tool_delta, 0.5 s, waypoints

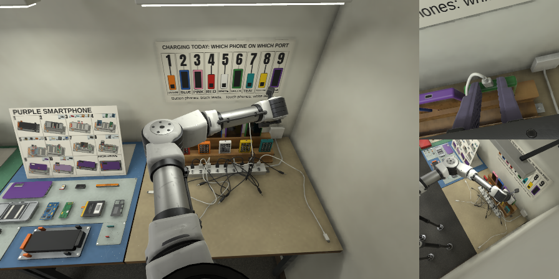R 199 523 669, -3 72 70, 100 -1 5, 22. Base. Head -3 44. Camera 723, 0 69 72, 100 0 0

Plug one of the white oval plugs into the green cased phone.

R490516447514484482519 B500500500
